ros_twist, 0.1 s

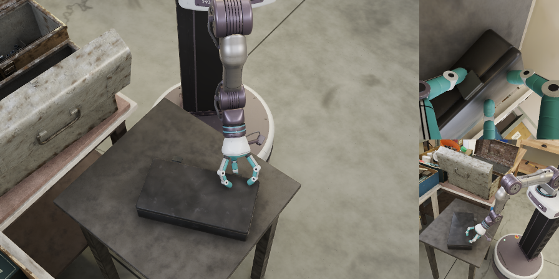R 559 24 54, 68 3 -73, 73 4 68, 51, tips 0 -36 119, 26 15 117, -26 15 117. Camera 1242 -114 1256, -57 5 -82, 9 100 0

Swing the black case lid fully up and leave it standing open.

twist: {linear: {x: -0.009, y: 0.003, z: 0.000}, angular: {x: 0.00, y: 0.00, z: 0.00}}
gripper: {position: 0.034}
thumb: {thumb_x: 0.000, thumb_y: 0.011, thumb_z: -0.013}
index: {index_x: -0.022, index_y: -0.007, index_z: -0.017}
middle: {middle_x: 0.004, middle_y: -0.002, middle_z: -0.013}
